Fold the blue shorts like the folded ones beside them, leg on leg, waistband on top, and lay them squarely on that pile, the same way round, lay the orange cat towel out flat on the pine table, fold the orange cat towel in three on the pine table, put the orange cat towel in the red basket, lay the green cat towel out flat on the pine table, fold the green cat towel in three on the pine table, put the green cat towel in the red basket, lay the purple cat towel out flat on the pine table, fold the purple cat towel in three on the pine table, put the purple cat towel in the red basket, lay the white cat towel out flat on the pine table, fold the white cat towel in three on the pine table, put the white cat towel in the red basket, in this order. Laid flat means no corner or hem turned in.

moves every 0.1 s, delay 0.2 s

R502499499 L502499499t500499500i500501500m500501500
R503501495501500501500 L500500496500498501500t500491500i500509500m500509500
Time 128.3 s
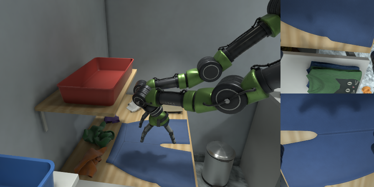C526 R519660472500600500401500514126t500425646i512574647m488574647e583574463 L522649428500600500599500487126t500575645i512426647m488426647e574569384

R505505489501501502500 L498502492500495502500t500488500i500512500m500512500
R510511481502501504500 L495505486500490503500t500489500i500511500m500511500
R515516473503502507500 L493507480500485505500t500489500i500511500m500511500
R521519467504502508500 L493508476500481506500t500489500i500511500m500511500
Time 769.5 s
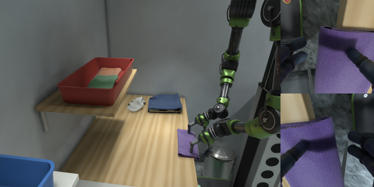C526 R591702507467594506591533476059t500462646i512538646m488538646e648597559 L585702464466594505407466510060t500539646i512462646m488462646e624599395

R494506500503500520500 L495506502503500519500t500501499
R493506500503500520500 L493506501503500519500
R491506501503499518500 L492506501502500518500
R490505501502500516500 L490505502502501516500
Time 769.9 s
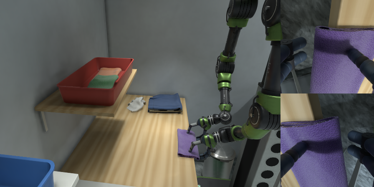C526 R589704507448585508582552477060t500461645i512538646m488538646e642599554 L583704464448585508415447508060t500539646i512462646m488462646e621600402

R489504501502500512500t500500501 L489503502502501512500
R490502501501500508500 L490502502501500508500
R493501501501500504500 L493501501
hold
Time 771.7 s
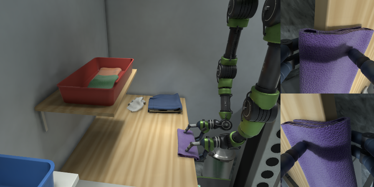C526 R584706508432572510570569479060t500461646i512538646m488538646e638602540 L578706465432572510428431507061t500540645i512462646m488462646e623602418

R503496499t500505500i500495500m500495500 L503496499t500495500i500505500m500505500
R503496499t500506500i500495500m500495500 L503496500t500495500i500505500m500505500
R503496500t500506500i500495500m500495500 L503497499i500505500m500505500
R503496500t500506500i500495500m500495500 L502497499t500495500i500505500m500505500
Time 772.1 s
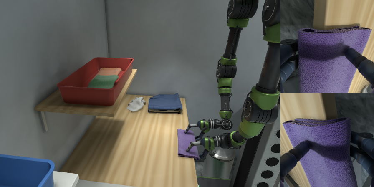C526 R585705508432573510570568479050t500466646i512533647m488533647e638602541 L578705465432572510428431507051t500535645i512467646m488467646e622602416

R503496500t500506500i500495500m500495500 L502496499t500496500i500505500m500505500
R503496500t500506500i500495500m500495500 L503496500t500496500i500505500m500505500
R502496499t500506500i500495500m500495500 L503496500t500496500i500505500m500505500
R502496499t500506500i500495500m500495500 L503496500t500496500i500505500m500505500
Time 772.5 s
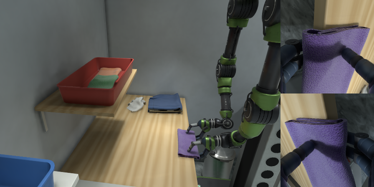C526 R586704508432572510570568479035t500474646i512526647m488526647e638601543 L579704465432573510428431507038t500528645i512473646m488474647e622602414

R503496499t500506500i500495500m500495500 L503496499t500496500i500505500m500505500
R503496500t500506499i500495500m500495500 L503496499t500496500i500505500m500505500
R503496500t500506499i500495500m500495500 L503496499t500496500i500505500m500505500
R503496500t500506500i500495500m500495500 L503496499t500496500i500505500m500505500
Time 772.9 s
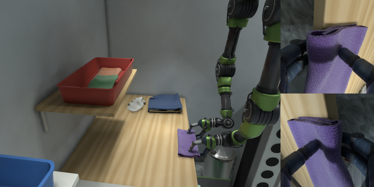C526 R586702508432572510570568479025t500480646i512521647m488522647e638601544 L580703465432572510428431507029t500524645i512478646m488478647e621602413

R503496499t500505500i500495500m500495500 L503496500t500496500i500505500m500505500
R503496499t500505500i500495500m500495500 L503496500t500496500i500505500m500505500
Rt500506500i500495500m500494500 L502496500t500496500i500505500m500505500
R502497500t500506500i500494500m500494500 L502497499t500496500i500505500m500505500
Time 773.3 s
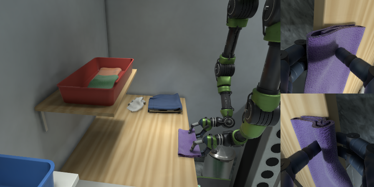C526 R587701508432573510570568479013t500486646i512516647m488516647e637601546 L581701465432573510428431507018t500519645i512484647m488484647e621602411

Rt500507499i500494499m500494499 Lt500496500i500505500m500505500
R502499500t500503498i500493499m500493499 Lt500496500i500505500m500505500
R501500500i500492499m500492499 L501500500t500495500i500505500m500506500
Rt500503498i500497499 Lt500495500i500506500m500506500
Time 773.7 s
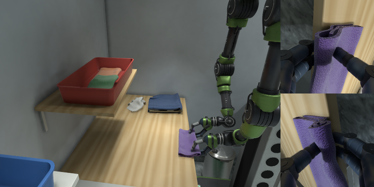C526 R588700508432572510570569479009t500487647i512514648m488513648e637601547 L581700465432572510428431507010t500516645i512489647m488489647e620602410

Rm500492499 Lt500494499i500506499m500506499
Rm500492499 Lt500498499i500507499m500507499
Rt500510496i500493497m500493497 Li500508499m500508499
Rt500522489i500483493m500484492 Lt500485494i500511495m500511495
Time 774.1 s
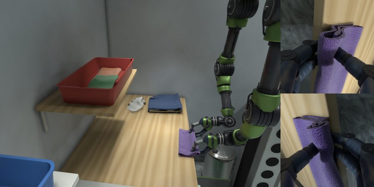C526 R588700508432572510570568479008t500485647i512512648m488509648e637601547 L581701465432572510428431507005t500515647i512492648m488493648e620602410

Rt500533481i500474488m500476486 Lt500472486i500520489m500520489
Rt500535478i500472486m500473484 Lt500462477i500526483m500526483
Lt500465478
Ri500474486 Li500525485
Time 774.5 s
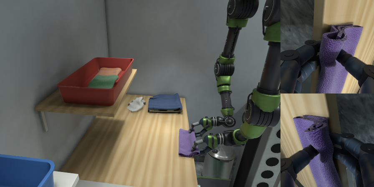C526 R588700508432572510570568479005t500487646i512509647m488508647e637601547 L581700465432572510428431507000t500513646i512496647m488497647e620602410

R500499500 L500499500
R499492500500500499500 L499492500500500499500m500524485
R497482500500500497500 L497481500500500498500
R491468501500500496500 L492467501500499496500
R485456502499500495500 L486456502499499495500
R478450503499500495500 L479449503499500495500
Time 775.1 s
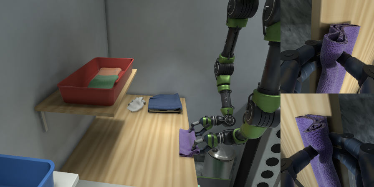C526 R587697508433574510571567479004t500487646i512509646m488507647e638599554 L581697465433574510427432507000t500513645i512496646m488497646e619601403

R474448504499500496500 L474448503500500496500
R471448504 L471449503500500497500
R470448505500500498500 L470450503500500498500
R469449505500500498500 L469450504500500498500
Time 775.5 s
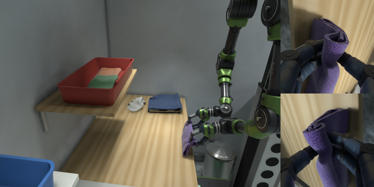C526 R581683508438578509576562479004t500487646i512509647m488508647e647596563 L575683466438578508422437507000t500513645i512496646m488497646e622598392

R469450505499500498500 L469450504500500498500
R470450505499500499500 L469450504
R470450505499500499500 L469450504500500499500
R469450505 L469451504
